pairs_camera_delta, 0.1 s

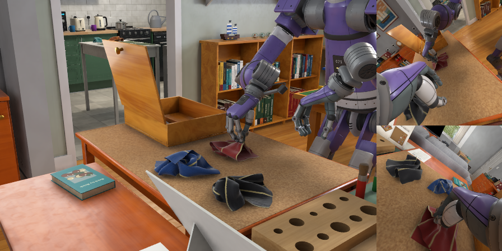R 165 41 1189, 1 95 30, -86 16 -48, 0, tips 15 38 124, 22 49 125, 6 51 126, -12 47 122. L 337 17 996, 1 95 30, 70 20 -68, 31, tips 15 -24 125, 21 -70 125, 4 -70 125, -13 -70 122. Base. Camera 1239, -1 -95 -30

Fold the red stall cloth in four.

R: position x=+5 y=+15 z=-3 rotation rx=+0.2 ry=+0.0 rz=+0.1 grip=+1 thumb thumb_x=+4 thumb_y=+31 thumb_z=-15 index index_x=-3 index_y=-18 index_z=-9 middle middle_x=+0 middle_y=-10 middle_z=-5 | L: position x=+0 y=+0 z=+0 grip=+1 thumb thumb_x=+0 thumb_y=+0 thumb_z=+0 index index_x=+0 index_y=+0 index_z=+0 middle middle_x=+0 middle_y=+0 middle_z=+0 ring ring_x=+0 ring_y=+0 ring_z=+0
